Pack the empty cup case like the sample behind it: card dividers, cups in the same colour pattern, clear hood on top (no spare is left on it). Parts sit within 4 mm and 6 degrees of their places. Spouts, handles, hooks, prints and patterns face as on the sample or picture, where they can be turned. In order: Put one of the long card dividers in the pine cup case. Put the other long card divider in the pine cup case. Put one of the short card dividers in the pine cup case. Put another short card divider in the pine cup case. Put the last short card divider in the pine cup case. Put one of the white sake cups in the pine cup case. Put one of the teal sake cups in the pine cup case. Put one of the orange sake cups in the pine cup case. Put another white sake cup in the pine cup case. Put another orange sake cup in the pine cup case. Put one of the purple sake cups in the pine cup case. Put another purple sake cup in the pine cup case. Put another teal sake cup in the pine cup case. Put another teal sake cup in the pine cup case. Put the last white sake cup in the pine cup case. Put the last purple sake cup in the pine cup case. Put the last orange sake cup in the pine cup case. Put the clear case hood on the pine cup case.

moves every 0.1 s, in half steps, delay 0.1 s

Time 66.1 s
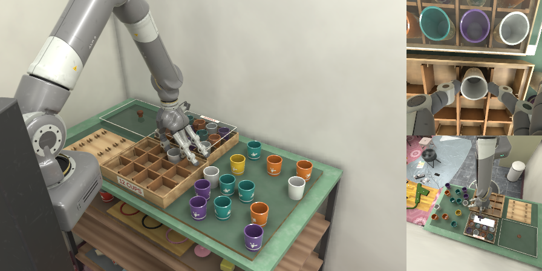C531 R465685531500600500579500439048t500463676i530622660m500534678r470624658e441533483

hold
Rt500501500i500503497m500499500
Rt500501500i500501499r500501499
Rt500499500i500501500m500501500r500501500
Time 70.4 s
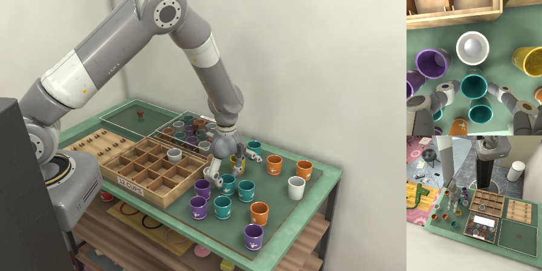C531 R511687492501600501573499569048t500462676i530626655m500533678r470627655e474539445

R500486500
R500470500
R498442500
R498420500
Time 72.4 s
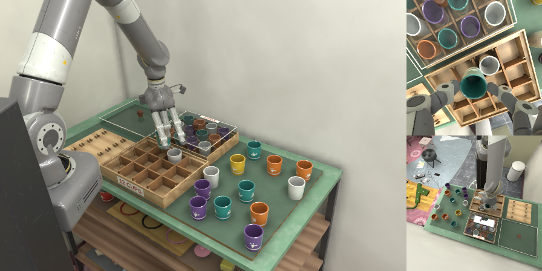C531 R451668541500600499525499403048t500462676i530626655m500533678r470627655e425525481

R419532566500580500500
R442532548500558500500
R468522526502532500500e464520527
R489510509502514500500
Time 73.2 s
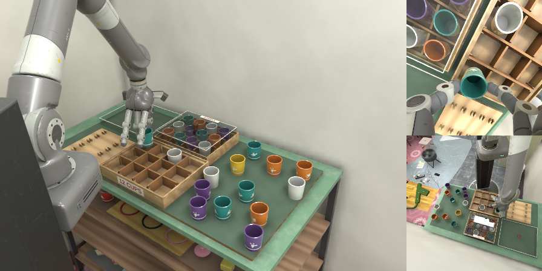C531 R437675552500600499478499402048t500462676i530626655m500533678r470627655e413531492

hold
R500506500
R500520498500502500500e491512513
R500532498e489520519
R498536500e496520520
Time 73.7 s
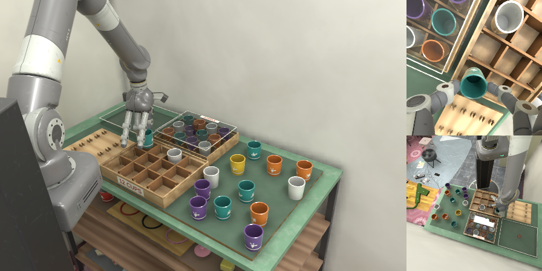C531 R437677552500600499477499403048t500462676i530626655m500533678r470627655e412533493

R500530500e503518516
R502522500
R500516498
R500508500
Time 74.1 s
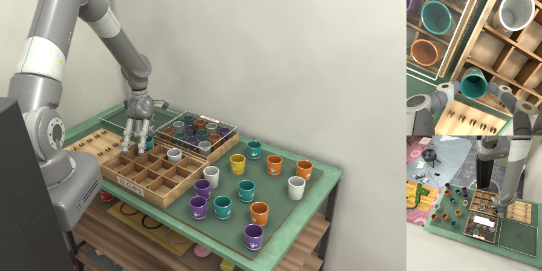C531 R437684552500600499477499403048t500462676i530626655m500533678r470627655e412537497

R500504500e492504503
Re490502503
hold
hold
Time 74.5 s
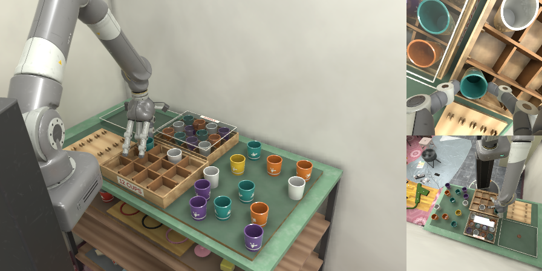C531 R437685552500600499477499403048t500462676i530626655m500533678r470627655e411538498

hold
Rt500501500m500499500
Rt500501500m500499500
Rt500499500m500501500
R500498500t500497500m500502500
R500486500t500496500m500503500
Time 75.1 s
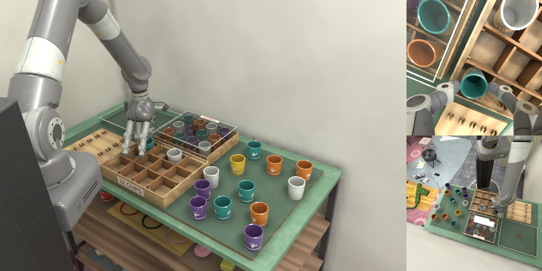C531 R437685552500600499477499403050t500461676i530626655m500535678r470627655e411538498

R502474500t500492500m500508500
R516460495500496500500t500495500i500499501r500499501
R535456489500494500500
R570472477500490498500r500498502
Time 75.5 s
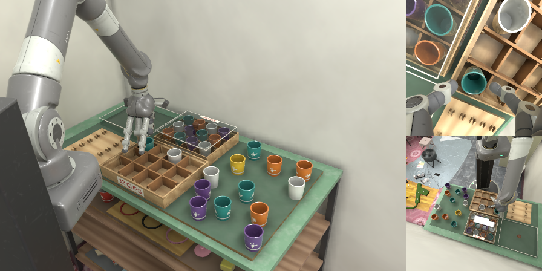C531 R439678551500600499479499402063t500455676i530626656m500542679r470626655e412533494

R601492468498484496500i500499501
R617500463498480498500r500499501
R621500461500480498500e574504482
R621500461500480496500e574506480
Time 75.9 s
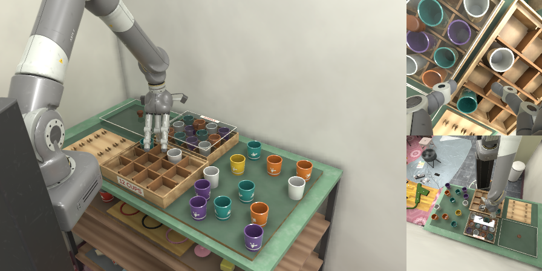C531 R462676544502600499492499400065t500455676i530625657m500543678r470625657e425533490

R619500461500480496500
R619500463500480496500
R621500463500480496500
R621500461500480496500
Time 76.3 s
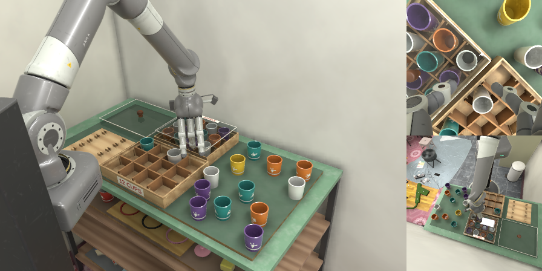C531 R486676537504600499506499400065t500455676i530625657m500543678r470625657e437535487

R619500461500480496500
R619498463502480496500e569522469
R621500461502480494500e571526465
R621500461502480494500
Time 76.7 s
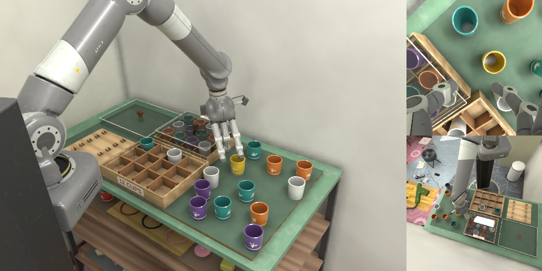C531 R516676527507600501524499403065t500455676i530625657m500543678r470625657e456542480

R619500461500480496500
R619500461502480496500
R621500461502482496500
R621498461502482496500
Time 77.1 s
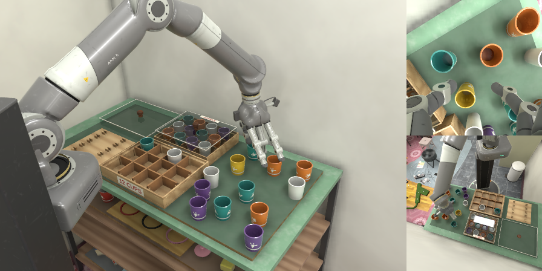C531 R543676518509600503539499408065t500455676i530625657m500543678r470625657e470552473

R619500463502480494500
R615508463502480494500
R605516466502482496500
R572520477502488498500
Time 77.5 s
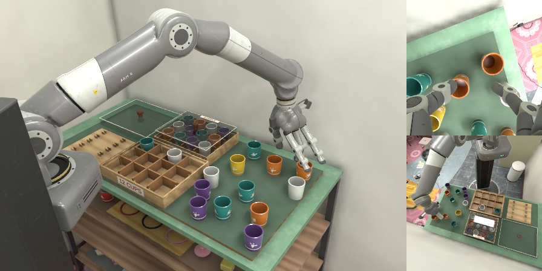C531 R566677511511599505551499414065t500455676i530625657m500543678r470625657e480563467

R539518489502494498500
R514508497
R502502500
R500500500500500498500
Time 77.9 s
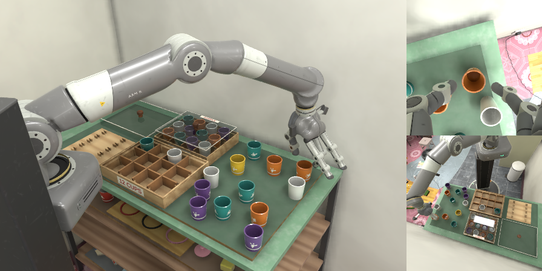C531 R577680507511599507556500417065t500455676i530625657m500543678r470625657e486575464

hold
R500502502
R500514502
R500528500
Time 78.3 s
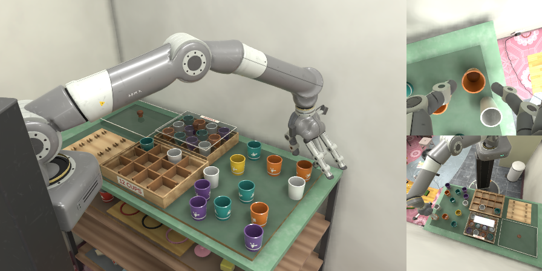C531 R578681507512599507556499417065t500455676i530625657m500543678r470625657e486576464

R500532500e504518496
R498528500e506516494
R500514500
hold
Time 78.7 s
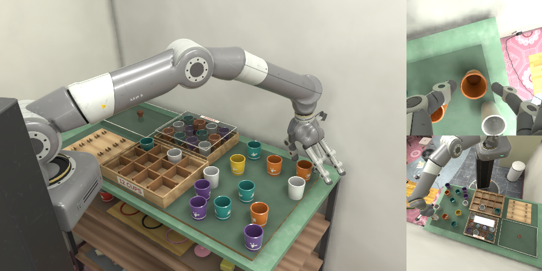C531 R577687507512599507556499417065t500455676i530625657m500543678r470625657e487579464

hold
hold
Rt500508500i500502499m500490500r500501499
hold
hold
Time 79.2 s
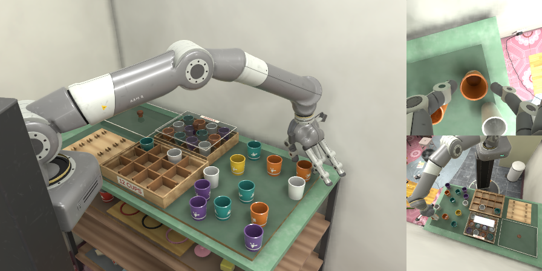C531 R578687507512599507556499417054t500459676i530627655m500537679r470625656e487579464

Rt500504500i500501499r500501499
Rt500503500m500496499
Rt500504500m500494499
Rt500505499m500492498
Rt500506499m500491498
Rt500507498m500490497
Rt500508498m500489497
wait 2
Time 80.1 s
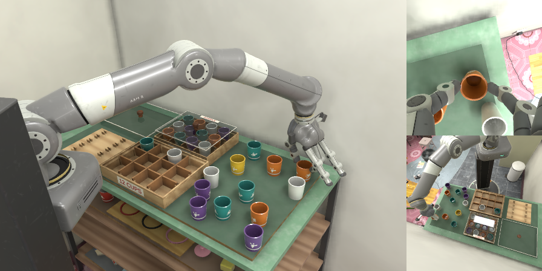C531 R578687507512599507556499417047t500463676i530627655m500534678r470626655e487579464

R498486500
R492470501500498500500
R469440508500492500500
R441416516500486500500
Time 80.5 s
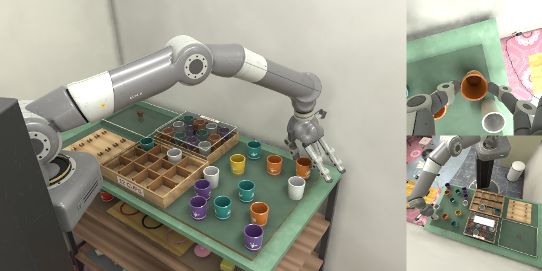C531 R576683507512599507558499418047t500463676i530627655m500534678r470626655e487576464

R412412523500482500500
R390426528500476502500
R379452531498472502500
R375478533498472502500e446422496
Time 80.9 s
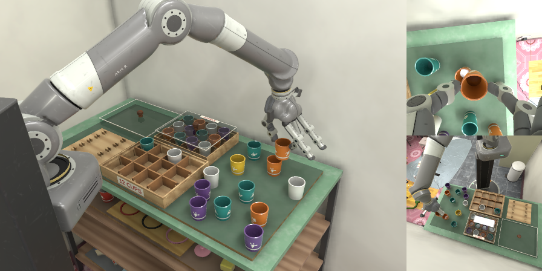C531 R556666513511599510570499428047t500463676i530627655m500534678r470626655e476551463

R373494534500472502500
R373498534500472502500
R371498534500470502500
R373498534500470502500
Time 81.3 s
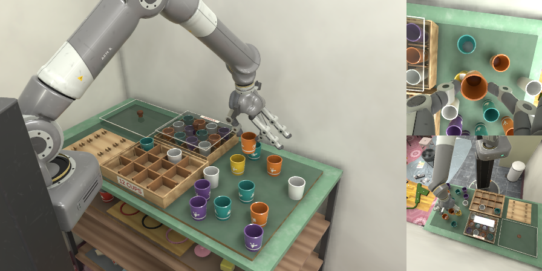C531 R524664522509599512586499448047t500463676i530627655m500534678r470626655e460533463

R375500533498472502500
R375500533498472502500e458472505
R373500534500472502500
R375500533500472502500
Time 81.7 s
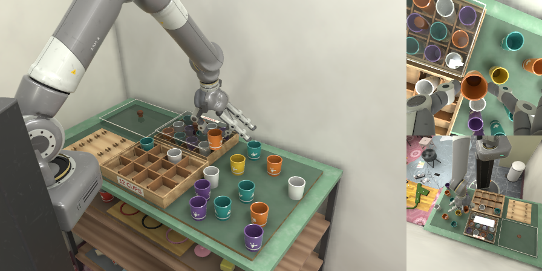C531 R495664529506599513595498468047t500463676i530627655m500534678r470626655e450525464

R375500533500470502500
R375500533500470502500
R375504533500472502500
R379512533500474500500
